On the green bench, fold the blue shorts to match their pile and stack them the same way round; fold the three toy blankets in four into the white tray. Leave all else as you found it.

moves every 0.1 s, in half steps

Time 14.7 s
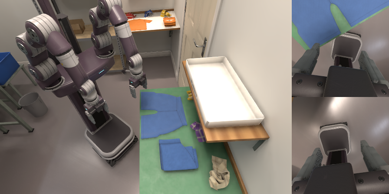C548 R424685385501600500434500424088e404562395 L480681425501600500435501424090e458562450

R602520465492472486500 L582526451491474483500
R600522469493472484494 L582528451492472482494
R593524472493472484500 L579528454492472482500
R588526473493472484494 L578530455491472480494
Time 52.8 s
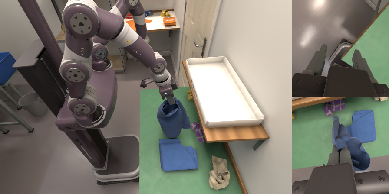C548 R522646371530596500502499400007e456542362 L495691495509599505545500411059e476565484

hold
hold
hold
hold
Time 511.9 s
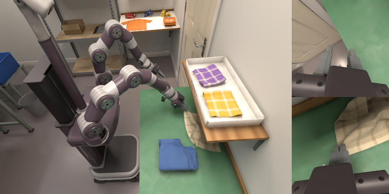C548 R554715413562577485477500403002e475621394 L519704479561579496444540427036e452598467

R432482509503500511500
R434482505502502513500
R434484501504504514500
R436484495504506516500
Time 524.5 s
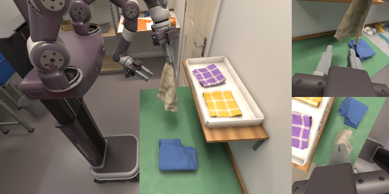C548 R521606395520593468416500445002e465506385 L497653423577528442441494419036e478573459

R499498486500518500500 L507526421473506498500
R501498487500518500500 L508524419473506498500
R501498487500518500500 L512522417474506496500
R500498488500516500500 L514518422476506497500
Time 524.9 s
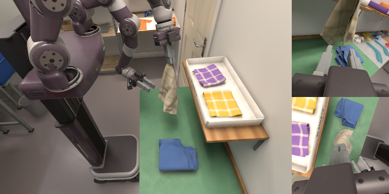C548 R522606392516593466410500457002e467507385 L499659407574515435438481424036e476585439

R498498492500510500500 L508510447
L502502478495502501500
hold
L500498500500500500500
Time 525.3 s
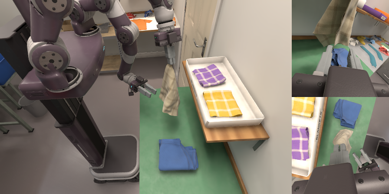C548 R522606391514593465408500461002e468507385 L500660400573511433437476427036e474588433

hold
hold
hold
hold
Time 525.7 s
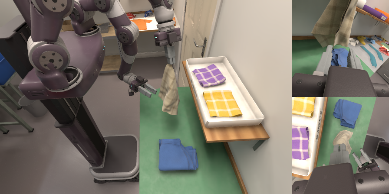C548 R522606391514593465408500461002e468507385 L501660400573511433437476427036e474588433

R498498499 L500500500
hold
hold
hold
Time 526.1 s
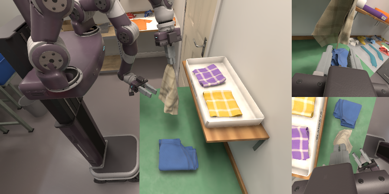C548 R522606391514593465408500461002e468507385 L501660400573511433437476427036e475588433

hold
hold
hold
hold
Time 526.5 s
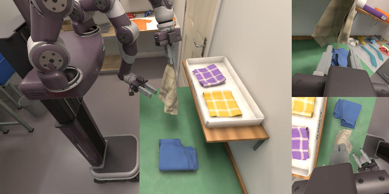C548 R522606391514593465408500461002e468507385 L501660400573511433437476427036e475588433

hold
hold
hold
hold
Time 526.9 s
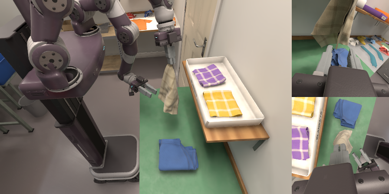C548 R522606391514593465408500461002e468507385 L501660400573511433437476427036e475588433

hold
hold
hold
hold
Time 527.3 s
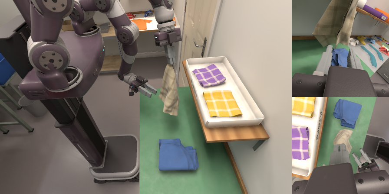C548 R522606391514593465408500461002e468507385 L501660400573511433437476427036e475588433

hold
hold
hold
hold
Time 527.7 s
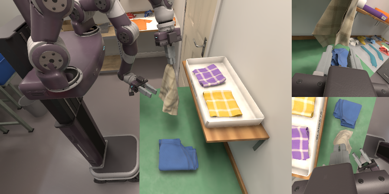C548 R522606391514593465408500461002e468507385 L501660400573511433437476427036e475588433

hold
hold
hold
hold
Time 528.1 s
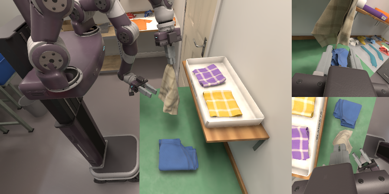C548 R522606391514593465408500461002e468507385 L501660400573511433437476427036e475588433

hold
hold
hold
hold
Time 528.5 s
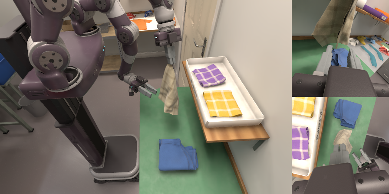C548 R522606391514593465408500461002e468507385 L501660400573511433437476427036e475588433

hold
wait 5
L512500495
L526500492500500500496
L530502488
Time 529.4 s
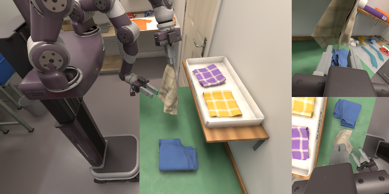C548 R522606391514593465408500461002e468507385 L503661400573511433437476427036e475588433

L528502484
L525502482
L522502478
L518502481
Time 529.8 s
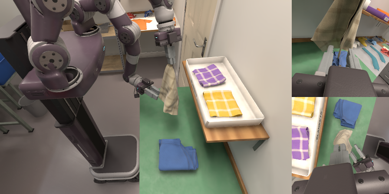C548 R522606391514593465408500461002e468507385 L509661396573511433436476427032e476588431

L515500483500500500497
L509498489500500500497
hold
hold
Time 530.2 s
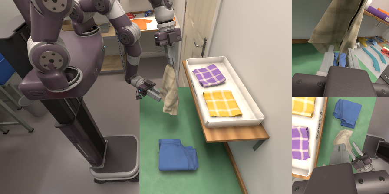C548 R522606391514593465408500461002e468507385 L512662393573511433437476427029e476587429

hold
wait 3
L497498501500500500492
hold
hold
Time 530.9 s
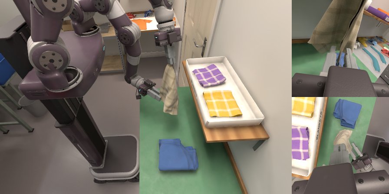C548 R522606391514593465408500461002e468507385 L512662393573511433437476427021e476587429

hold
L498500499500500500491
hold
hold
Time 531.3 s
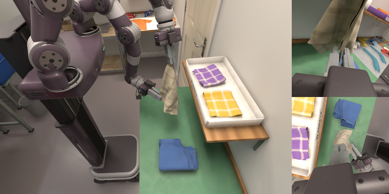C548 R522606391514593465408500461002e468507385 L512662393573511433437476427012e476588429

L498498499500500500495
hold
L497498501500500500495
hold
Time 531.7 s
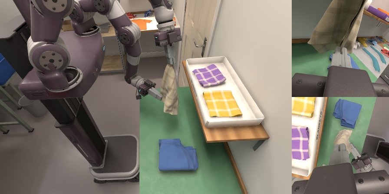C548 R522606391514593465408500461002e468507385 L512662393573511433437476427002e476587429

hold
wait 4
R498498496500498500500 L499496502501498498500
R496502484502486501500 L501484510508496498500
R493508468503474502500 L499472521517494499500
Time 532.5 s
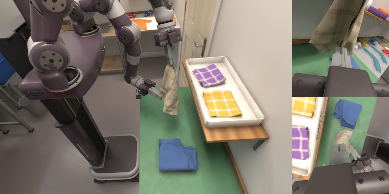C548 R522606390515593466410499457002e467506384 L512661394574512434437478425002e477586429

R491510460505468503500 L497466524524492498500
R492510458506466506500 L499464525524492498500
R493510461504466505500 L500464523523492497500
R491512464504466505500 L502466524523492497500
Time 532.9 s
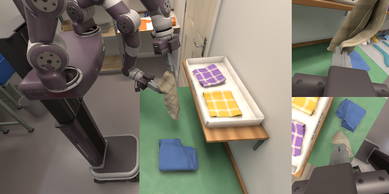C548 R521608381519595474422499437002e466503377 L512654400578522441441491420002e478574429

R491512469504466505500 L502466524523492497500
R491510472505466503500 L500466523523490497500
R491510476505466503500 L501466522523490497500
R489510479504466505500 L500466519524490498500
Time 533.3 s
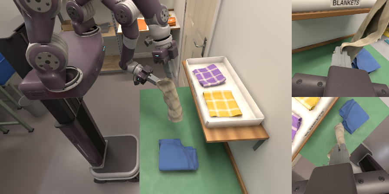C548 R520611375522596483440500420002e465502372 L513647405581530450446506416002e477562428

R490512485503466502500 L501468517522490499500
R491512488503466499500 L501470517518490501500
R492512490500466496500 L501472517513488505500
R491512495500466493500 L500472516509486508500
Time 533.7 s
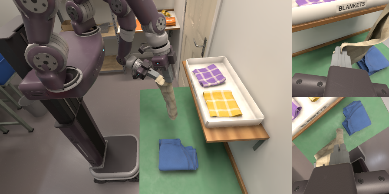C548 R518614372525596491462501408002e465501369 L513641408584537460452516414002e475552426

R490510497501466491500 L500472516509484508500
R489510496501466491500 L500472516509484508500
R490510497499466490500 L501474514508484510500
R489512498499466490500 L501474514508486510500
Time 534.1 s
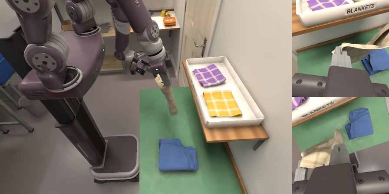C548 R517616372531595497483503402002e463502366 L514636411585544471459519411002e472541423

R489512498501468491500 L501474514509486508500
R488512500500466493510 L501474514509484508500
R488514500500466493500 L501476514508484510500
R487514499501466491514 L499476513508484510500
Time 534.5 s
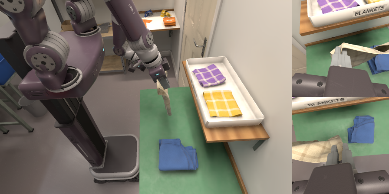C548 R515620371537593507511503401012e460506363 L514631414584552484468523408002e468532422

R487514499501466491500 L499476513508484510500
R487514499499466490512 L497474512508484510500
R487514499499468490500 L497476512508486510500
R485516498501468491500 L497476512508486510500
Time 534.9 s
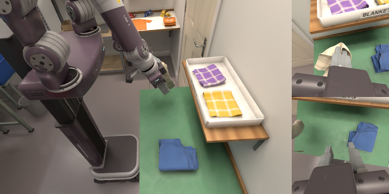C548 R513623371541590517535502406036e456510360 L514626417581558496476526406002e464523421

R485516498504470489500 L498476511507482509500
R485518498506472485500 L498476511502478508500
R484520495510474483500 L497476510498474508500
R484520495514476480500e508532467 L497476510493472508500
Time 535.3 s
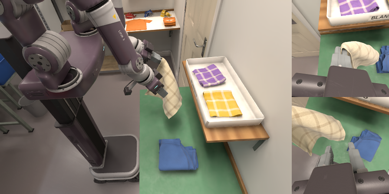C548 R510627371544586528552501414036e455516355 L514622419577563507486527405002e460516421

R484520495517478480500e522534462 L497476510491472507500
R484524495518478478500e530538457 L497476510490472508500e495484501
R484526495518478478500 L498478508490470508500e487476506
R481526496517478480500 L498478508490470508500
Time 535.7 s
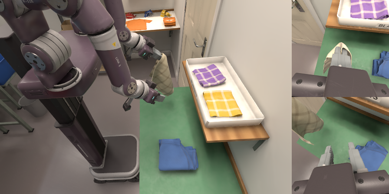C548 R507632369550572548567502426036e460524347 L514617421570568520507520402002e458510421

R479526499517478480500 L495480509491472507500
R478528501517480480500 L495480509491470507500
R477530503518482481500 L496484507491468504500
R478530506522484483500 L498486508490468501500
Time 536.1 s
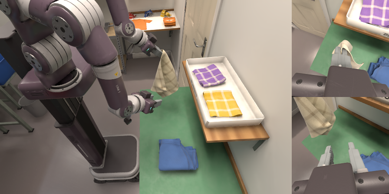C548 R503638369551558564578501437036e463537337 L513613422562573529527515405002e457507422

R479532508524488484500e520576454 L498486508491468499500
R479534511523490485500e525580454 L498486508491466499500
R479536511523490485500e515584463 L498486508491466499500e503498495
R478538513521488484500 L498488508490466497500
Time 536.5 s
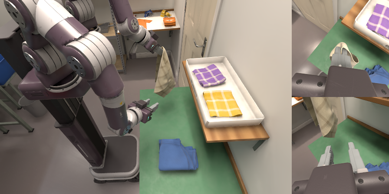C548 R500645371551542575582502443036e467554328 L513611423555575537547509412002e457505422

R475540515523488485500 L495488509490466497500
R475540518523488485500 L496490507490466497500
R475542518523490485500 L496492507491466499500
R478542517520490486500 L498494508491468499500
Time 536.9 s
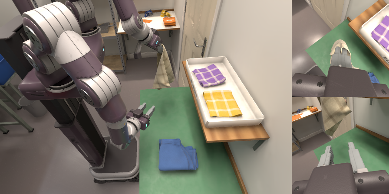C548 R495654374547521586588501452036e467574324 L513609424545577545569502428002e458505421

R483526513512494491500 L497496505494480499500
R491508507505498496500 L498498503498492499500
hold
hold
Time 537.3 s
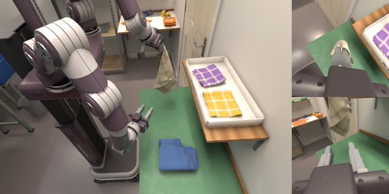C548 R493658375545513588589500455036e466582324 L513608424541578547575500434002e459505421

hold
hold
R498500503 L498498503
L499498506
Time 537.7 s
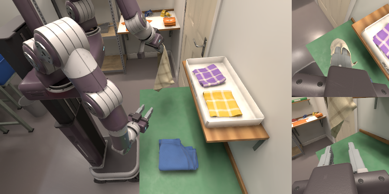C548 R493658375545513588589500454036e466582324 L513608424541578547575500434002e459505421

hold
R498498503
hold
L496498502
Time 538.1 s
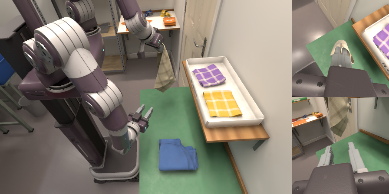C548 R493658375545513588589500454036e466582324 L513608425541578547575500434002e459505421

hold
hold
hold
hold
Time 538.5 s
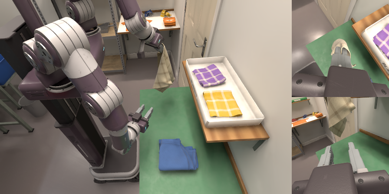C548 R493658375545513588589500454036e466582324 L513608425541578547575500434002e459505421

hold
hold
hold
hold
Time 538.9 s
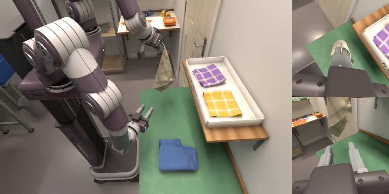C548 R493658375545513588589500454036e466582324 L513608425541578547575500434002e459505421

hold
hold
hold
hold
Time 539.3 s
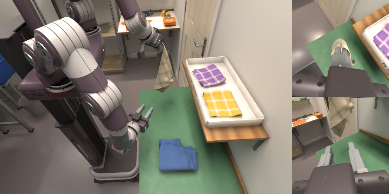C548 R493658375545513588589500454036e466582324 L513608425541578547575500434002e459505421

hold
hold
hold
hold
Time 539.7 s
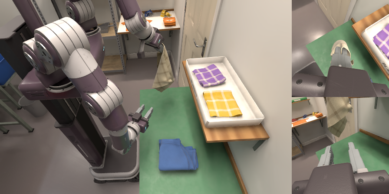C548 R493658375545513588589500454036e466582324 L513608425541578547575500434002e459505421

hold
hold
hold
hold
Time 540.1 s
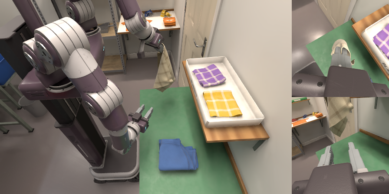C548 R493658375545513588589500454036e466582324 L513608425541578547575500434002e459505421

hold
hold
hold
hold
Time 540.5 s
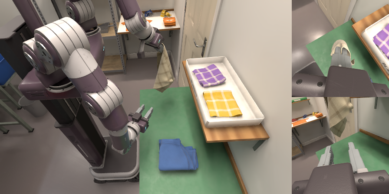C548 R493658375545513588589500454036e466582324 L513608425541578547575500434002e459505421

hold
hold
hold
hold
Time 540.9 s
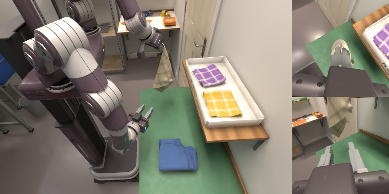C548 R493658375545513588589500454036e466582324 L513608425541578547575500434002e459505421

hold
hold
hold
hold
